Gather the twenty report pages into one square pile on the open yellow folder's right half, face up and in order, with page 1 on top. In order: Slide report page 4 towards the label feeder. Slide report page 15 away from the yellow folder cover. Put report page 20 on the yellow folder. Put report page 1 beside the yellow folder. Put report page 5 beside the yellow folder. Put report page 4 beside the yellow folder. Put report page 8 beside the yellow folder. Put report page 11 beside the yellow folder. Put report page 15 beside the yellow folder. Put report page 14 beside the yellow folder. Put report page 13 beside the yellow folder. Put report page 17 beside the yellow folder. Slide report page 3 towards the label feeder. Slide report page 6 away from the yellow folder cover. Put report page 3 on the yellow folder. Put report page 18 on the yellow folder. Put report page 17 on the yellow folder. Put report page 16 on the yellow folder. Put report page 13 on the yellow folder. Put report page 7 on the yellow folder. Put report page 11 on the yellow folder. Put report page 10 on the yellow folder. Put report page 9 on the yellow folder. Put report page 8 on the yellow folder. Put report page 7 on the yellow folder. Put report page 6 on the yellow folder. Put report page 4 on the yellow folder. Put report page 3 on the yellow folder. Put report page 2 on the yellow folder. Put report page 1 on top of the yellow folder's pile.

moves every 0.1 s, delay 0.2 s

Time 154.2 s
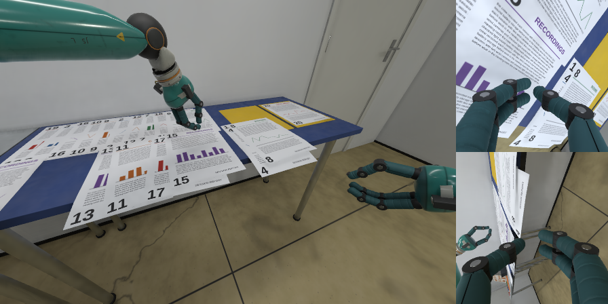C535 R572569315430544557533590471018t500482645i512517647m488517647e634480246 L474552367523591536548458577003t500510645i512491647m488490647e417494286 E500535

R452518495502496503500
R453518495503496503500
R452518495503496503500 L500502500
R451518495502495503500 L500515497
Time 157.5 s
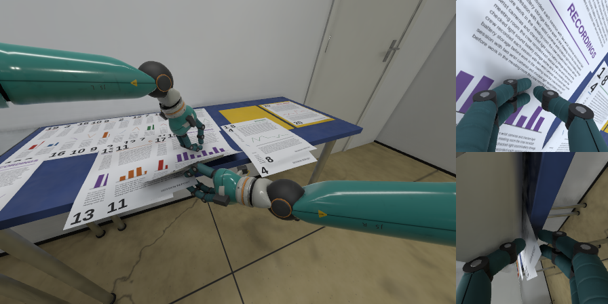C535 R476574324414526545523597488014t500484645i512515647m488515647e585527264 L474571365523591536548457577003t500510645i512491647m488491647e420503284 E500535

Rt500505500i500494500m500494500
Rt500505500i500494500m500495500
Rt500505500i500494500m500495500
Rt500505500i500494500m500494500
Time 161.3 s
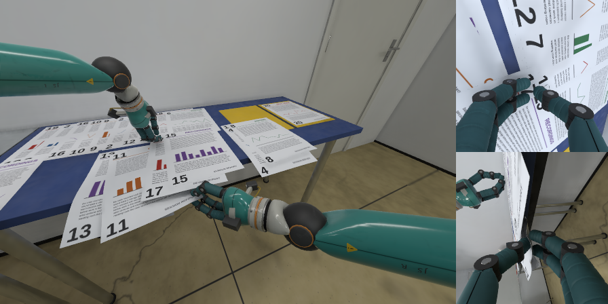C535 R481578314414525545522597488000t500491647i512504648m488505648e591532254 L433567373497588547496453588004t500510645i512490647m488490647e405500279 E500535

L466500466497507500500
L467505466498507499500
L467510466498507499500
L469513469498506500500
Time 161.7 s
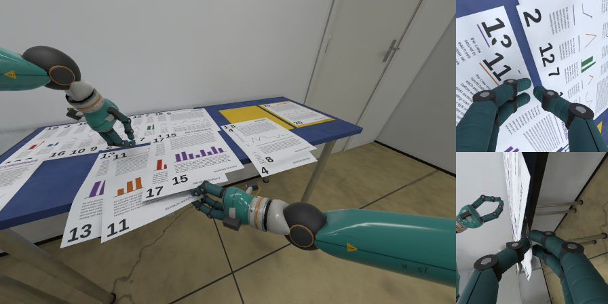C535 R481578314414526545522597488000t500491647i512504648m488505648e591531254 L418564358502590544505456590003t500510645i512491646m488490647e386496266 E500535

L479515480499504500500
L491514493
L494509505500499500500
L493504513
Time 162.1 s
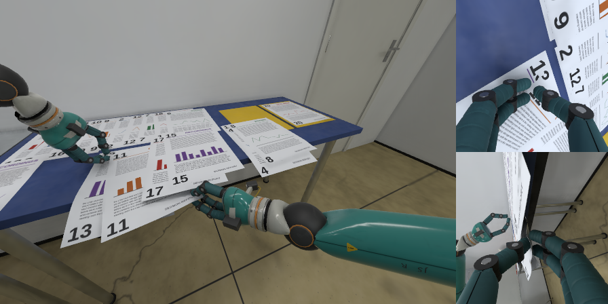C535 R481578314414526545522597488000t500491647i512504648m488505648e591531254 L405569346506590542513457590003t500510645i512491646m488491647e376494255 E500535

L492503516499498500500i500498501m500498501
L491503517499498500500
L491502517500498500500i500497502m500497501
L492501516500498501500i500496502
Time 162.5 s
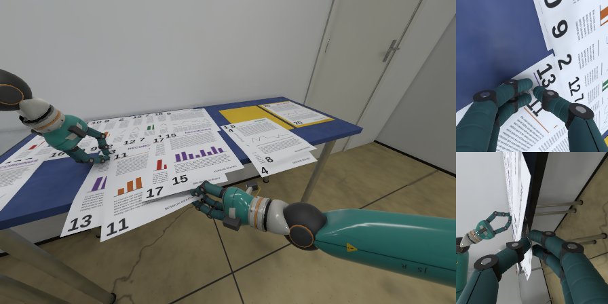C535 R481578314414526545522597488000t500491647i512504648m488505648e591532254 L402571350506591542511458590001t500510645i512493645m488493646e378496257 E500535

L497496511m500496501
L504490507500499500500i500496502m500497501
L519485512501497500500i500498501m500499501
L533485519502495500500i500501500m500501500
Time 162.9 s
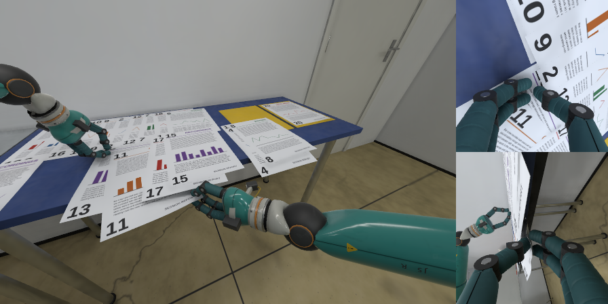C535 R481578314414526545522597488000t500491647i512504648m488505648e591532254 L399570356504591542509458590003t500510645i512491647m488490646e382496261 E500535

L540490522502495500500i500501499
L540494522501494500500
L540499522501494500500i500501499
L540504522502495500500
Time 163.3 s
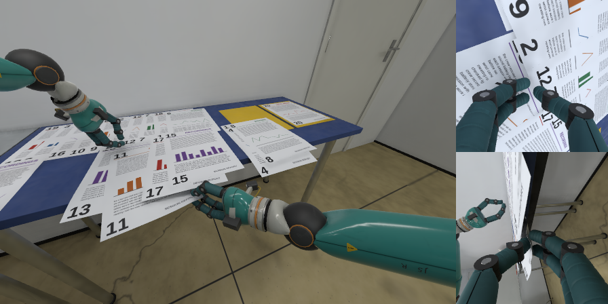C535 R481578314414526545522597488000t500491647i512504648m488505648e591532254 L412565363502590544504456590004t500510645i512490647m488490647e388496268 E500535

L540509522502495500500
L537511521502495500500
L525514514
L510514505501499501500
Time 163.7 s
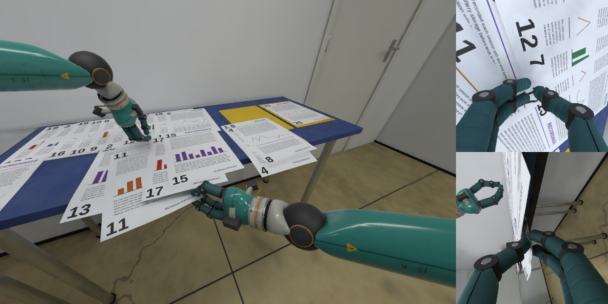C535 R481578314414526545523597488000t500491647i512504648m488505648e591532254 L429566373499589546496454589003t500510645i512491646m488490647e403499278 E500535

L502509501
hold
Li500498501
hold
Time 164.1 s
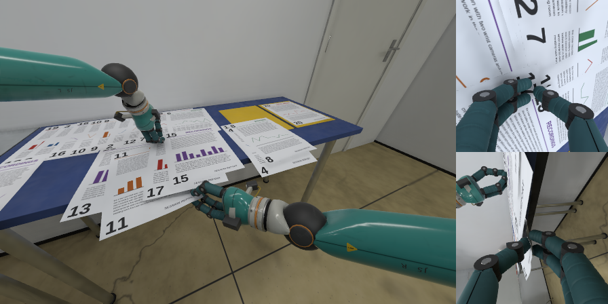C535 R481578314414525545522597488000t500491647i512504648m488505648e591532254 L436571377497588547494453588002t500510645i512492646m488491646e412501281 E500535

Lm500498501
R506502487502500502500 Li500497502
R515506467504500507500 Li500496502m500497501
R522509454504500509500
R522507452504500507500 Li500495502m500497502
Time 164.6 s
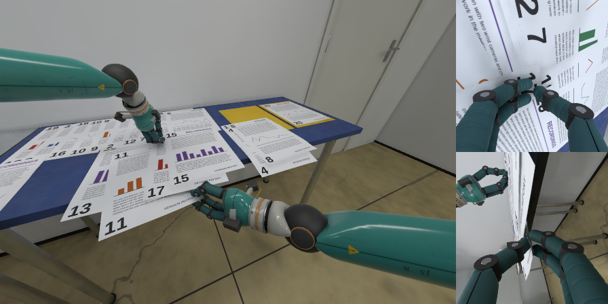C535 R482578312414524545521597489000t500491647i512504648m488505648e592532253 L436571377497588547494453588001t500510645i512492646m488492646e412501281 E500535

R521507451503500505500 Lm500496502
R521507452502499504500 Li500494503
R520506451501499503500
R517503451501500502500e517500467 Lm500496502
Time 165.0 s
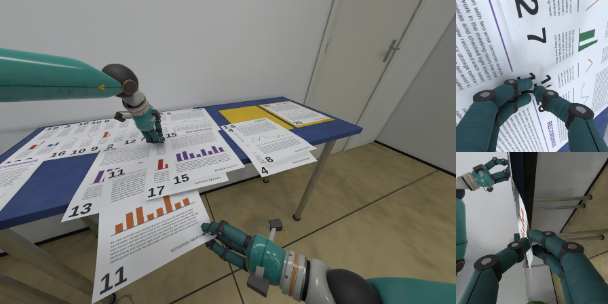C535 R492581291413512547511599494000t500491647i512504648m488505648e602533242 L436571377497588547494452588001t500510645i512492646m488492646e412501281 E500535

R516500452e517499466 Li500494502
R516497454e518495469 Li500494502m500496501
R518489466500500499500 Lm500496501
R523478483499500498500
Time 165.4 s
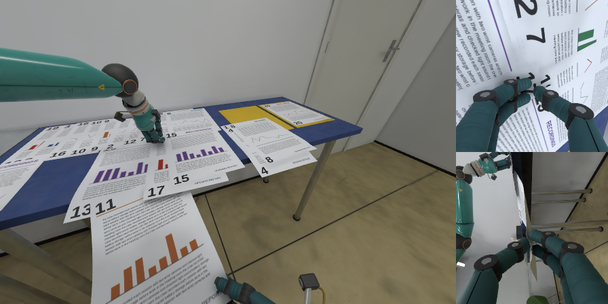C535 R500582269412509547508600496000t500491647i512504648m488505648e610532228 L436570377497588548494452588002t500510645i512491646m488491647e412501281 E500535

R528469498498501497500 Li500493503
R531464508498501497500
R531462514498501497500
R531460517499501498500
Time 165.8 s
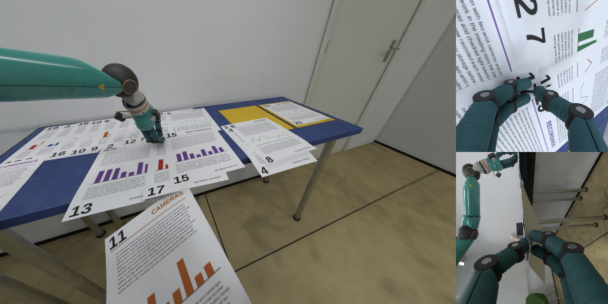C535 R510574260413513548511599494000t500491647i512504648m488505648e622523219 L436570377497588548494452588002t500510645i512491646m488491646e412501281 E500535

R529460518499501499500
R528459521500502500500 Li500493502
R527460522 L499500499
R527459522 L499495499
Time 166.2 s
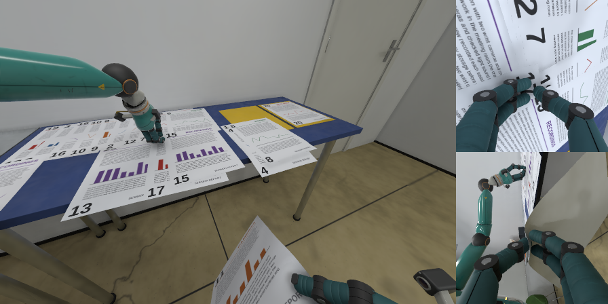C535 R524556267414518549515598491000t500491647i512504648m488505648e634505219 L436570377496588548494452588003t500510645i512491647m488490647e412501282 E500535

R526460522500501501500 L501481499m500497501
R526459523500502501500 L503465499499501500500m500501500
R525460524501503500500 L509464497499505500500i500503499m500502499
R524462527501503500500 L519476494499510500500i500505498m500503499
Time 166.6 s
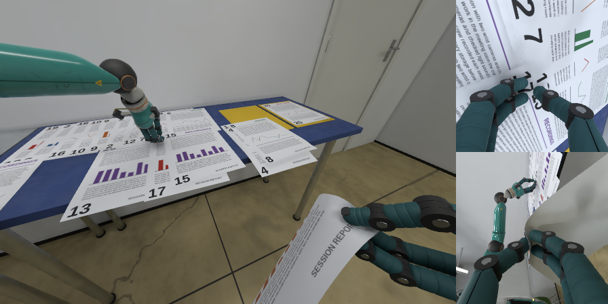C535 R537538276415518550515598491000t500491647i512504648m488505648e640482223 L436567377497588547494453588007t500510645i512486648m488488648e410499281 E500535

R523464529500503501500 L527488492499513500500
R523463530500504501500 L532494491498515500500i500503499
R522463530500505500500 L534496491498516500500
R522464532500505500500 L535496491499517500500
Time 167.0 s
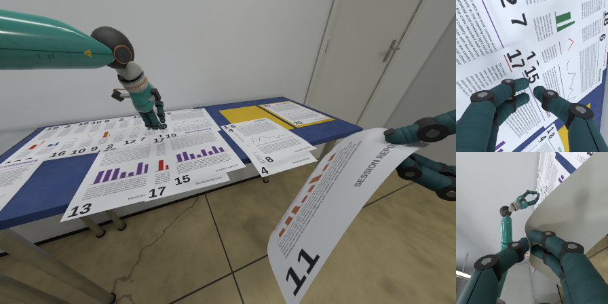C535 R548521288418518554515598490000t500491647i512504648m488505648e641462223 L444555375503589546506454588004t500510645i512489647m488490647e408495282 E500535

R519465534500504501500 L535497490499517500500
R515467537500504501500 L534498491499517500500
R512469540500505500500 L535497491498517500500
R511470541500505500500 L535496491498516500500
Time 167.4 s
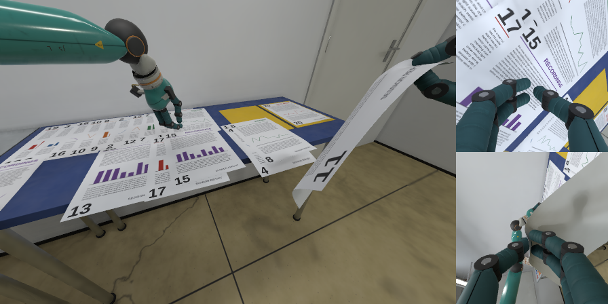C535 R557505303421518559514598489000t500491647i512504648m488505648e639449221 L460553370513590542528456585003t500510645i512490646m488490647e411494284 E500535

R509472542500504500500 L525497493499512500500
R506476543500504501500 L510500497
R500483546500504501500 L501501500500501500500
R495491549500504500500e495517537 Le500500500
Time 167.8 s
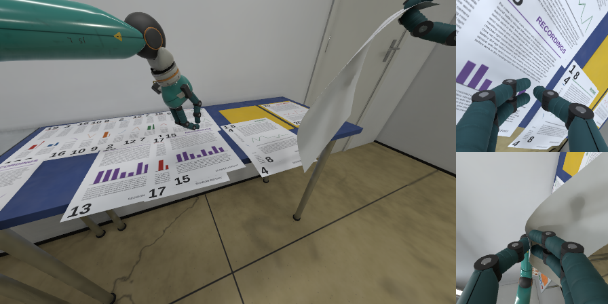C535 R562492321425518564514598488000t500491647i512504648m488505648e639450224 L474552367522591536547458577003t500510645i512490646m488490647e416494286 E500535

R491497552500504500500e490512543
R490499552500504500500e485505545 L500500500
R489500552500504501500e481501545
R489499552500504500500e478498543
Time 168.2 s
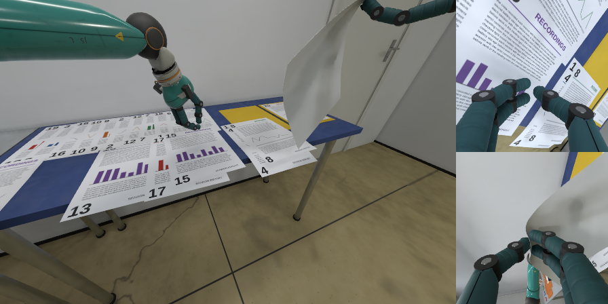C535 R560487343429517568513598488000t500491647i512504648m488505648e636457239 L474552367522591536548458577003t500510645i512490646m488490647e416494286 E500535

R489502551500504500500e475499542
R490502551500504500500e473501540
R490500551500504500500e469501539
R490501551500504500500e464500539
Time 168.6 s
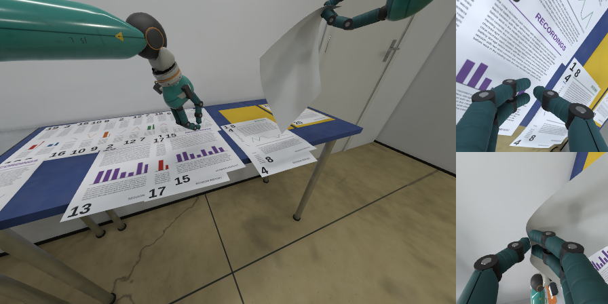C535 R555487366432517571512599488000t500491647i512504648m488505648e627456259 L474552367522591536548458577003t500510645i512490646m488490647e416494286 E500535

R492500537500503500500e471499528
R496502516e487501512
R501501503e498502502
Re501502499
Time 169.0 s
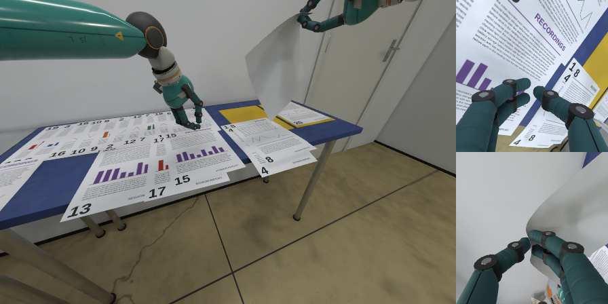C535 R551487386435517574512598487000t500491647i512504648m488505648e613456274 L474552367522591536548458577003t500510645i512490646m488490647e416494286 E500535

R501501500500501501500
hold
R499501500
hold
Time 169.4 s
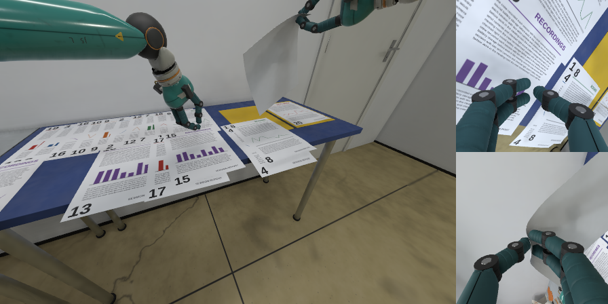C535 R551487387436517575511599487000t500491647i512504648m488505648e612457275 L474552367522591536548458577003t500510645i512490646m488490647e416494286 E500535

hold
hold
L501499500
hold
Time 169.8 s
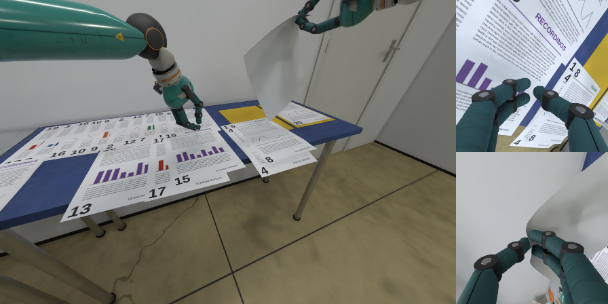C535 R551487387436517575511599487000t500491647i512504648m488505648e612457275 L474552367522591536548458577003t500510645i512490646m488490647e416494286 E500535

hold
hold
hold
hold
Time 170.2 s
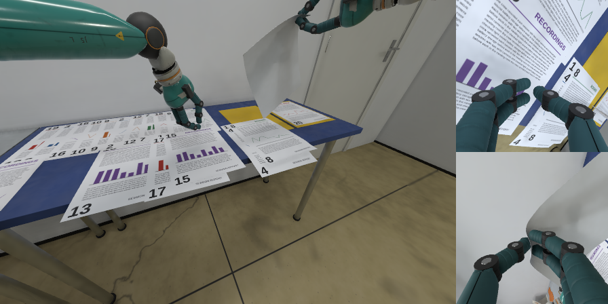C535 R551487387436517575511599487000t500491647i512504648m488505648e612457275 L474552367522591536548458577003t500510645i512490646m488490647e416494286 E500535

hold
hold
hold
hold
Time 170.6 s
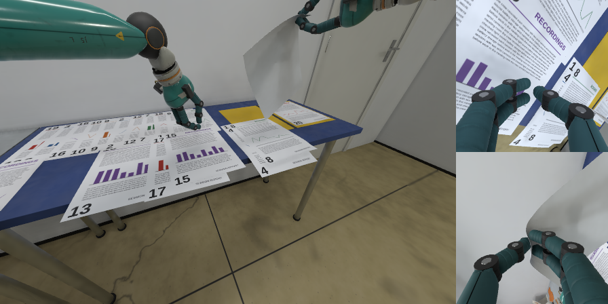C535 R551487387436517575511599487000t500491647i512504648m488505648e612457275 L474552367522591536548458577003t500510645i512490646m488490647e416494286 E500535

hold
hold
hold
hold
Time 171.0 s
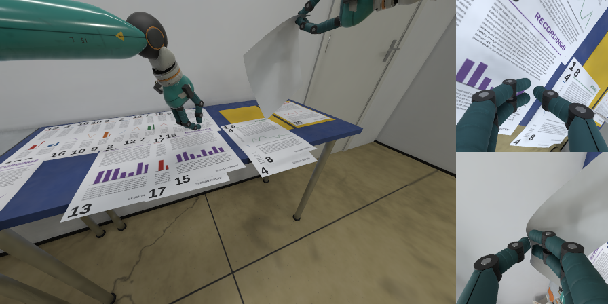C535 R551487387436517575511599487000t500491647i512504648m488505648e612457275 L475552367522591536548458577003t500510645i512490646m488490647e416494286 E500535

hold
hold
hold
hold
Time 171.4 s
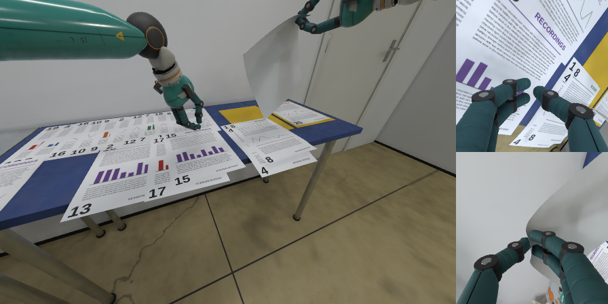C535 R551487387436517575511599487000t500491647i512504648m488505648e612457275 L475552367522591536548458577003t500510645i512490646m488490647e416494286 E500535

hold
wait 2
B500498507
B500493522
B500487540
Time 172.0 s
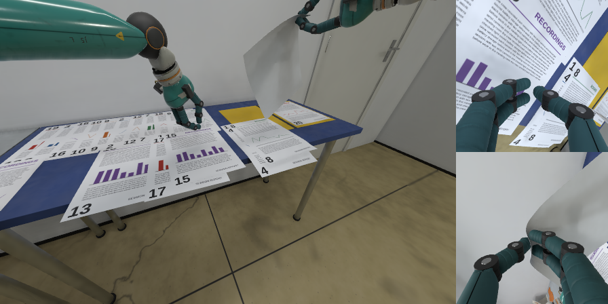C535 R551487387436517575511599487000t500491647i512504648m488505648e612457275 L474552367522591536548458577003t500510645i512490646m488490647e416494286 E500535

B500482552
B499480557
B499482555
B500486545
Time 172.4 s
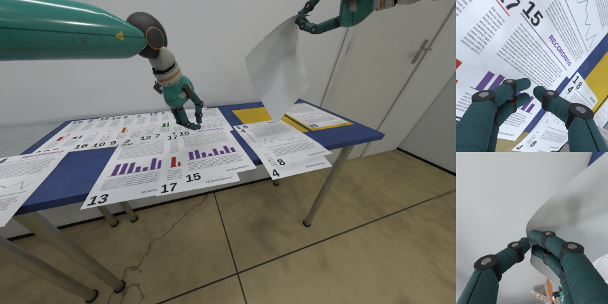C535 R551487387436517575511599487000t500491647i512504648m488505648e612457275 L474552367522591536548458577003t500510645i512490646m488490647e417494286 E500535

B500491527
B500497510
hold
hold
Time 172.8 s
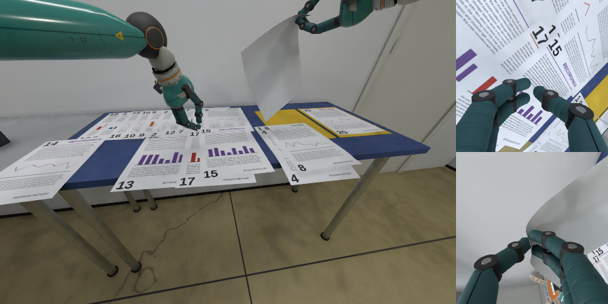C535 R551487387436517575511599487000t500491647i512504648m488505648e612457275 L474552367522591536548458577003t500510645i512490646m488490647e416494286 E500535

hold
hold
hold
hold
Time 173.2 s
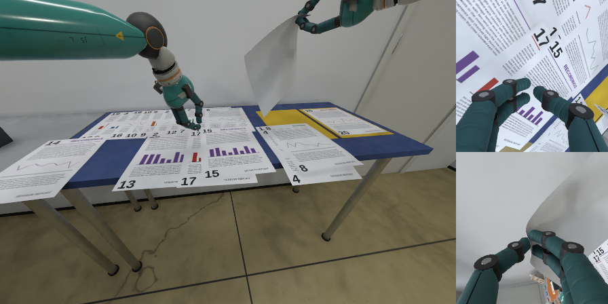C535 R551487387436517575511599487000t500491647i512504648m488505648e612457275 L474552367523591536548458577003t500510645i512490646m488490647e417494286 E500535

hold
hold
R502503499
R510517491499500499500
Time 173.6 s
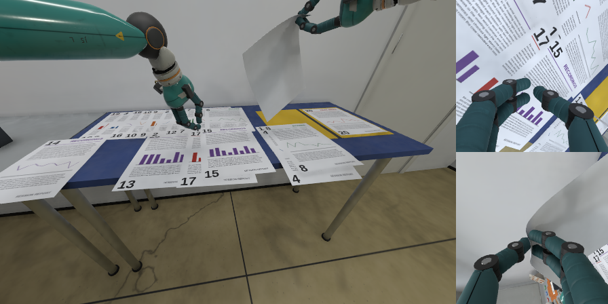C535 R551487387436517575511599487000t500491647i512504648m488505648e612457275 L474552367522591536548458577003t500510645i512490646m488490647e416494286 E500535

R519532482498500498500
R524536476497500497500
R525532474496500497500
R526531472495500496500
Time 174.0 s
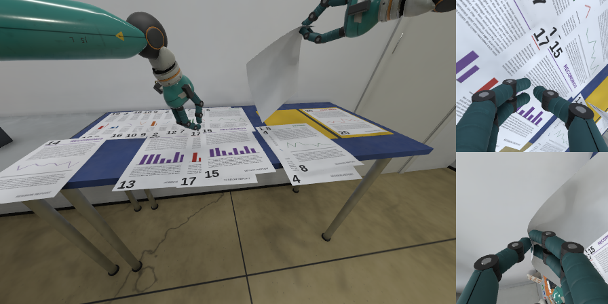C535 R555495383436519575512598485000t500491647i512504648m488505648e616460272 L475552367522591536548458577003t500510645i512490646m488490647e417494286 E500535

R526531471494499495500
R527530471494499495500
R527530471494500495500
R527532471494500495500
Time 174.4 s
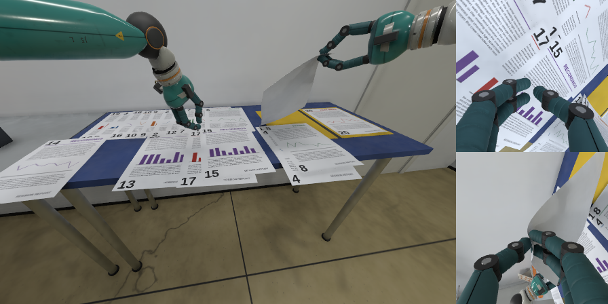C535 R567509371438529573518596478000t500491647i512504648m488505648e624461263 L474552367522591536548458577003t500510645i512490646m488490647e416494286 E500535

R526532472494500495500
R524533474494500495500
R524535474494500495500
R523537476494499495500
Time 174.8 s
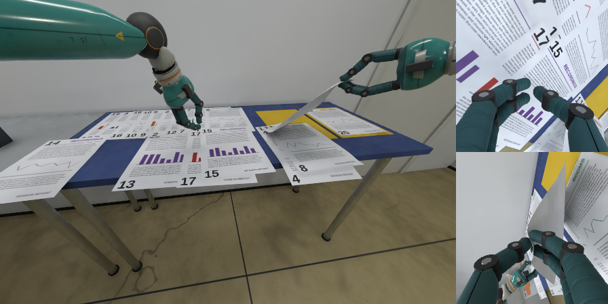C535 R579523358441539570525592470000t500491647i512504648m488505648e629460255 L474552367522591536548458577003t500510645i512490646m488490647e416494286 E500535

R521538478494499495500
R519540480493500494500
R517542481493500494500
R515540484493500494500e496507508
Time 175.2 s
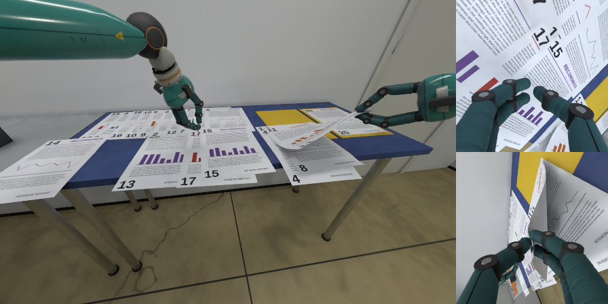C535 R589539347444550566532587462000t500491647i512504648m488505648e631462252 L474552367522591536548458577003t500510645i512490646m488490647e416494286 E500535

R514539486493500494500e494506511
R511533490494500494500
R509529491494501495500
R505516495
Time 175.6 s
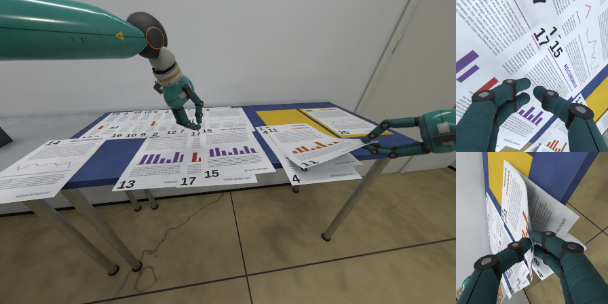C535 R596557340448561560540579453000t500491647i512504648m488505648e630465255 L475552367522591536548458577003t500510645i512490646m488490647e416494286 E500535

R501506498499500499500
hold
hold
R501501498
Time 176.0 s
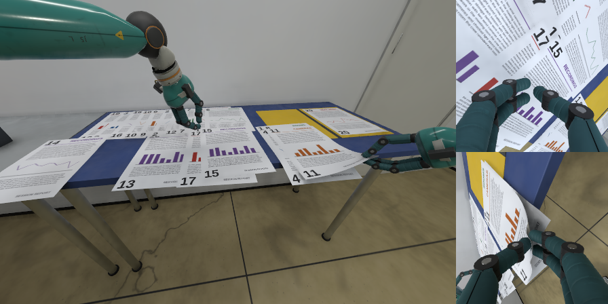C535 R598566337452567557543575449000t500491647i512504648m488505648e629468257 L474552367522591536548458577003t500510645i512490646m488490647e416494286 E500535

R502502496m500494498
R502502497t500504498i500498498m500498498
Rt500498499i500505499m500504499
Rt500494499i500510499m500509499
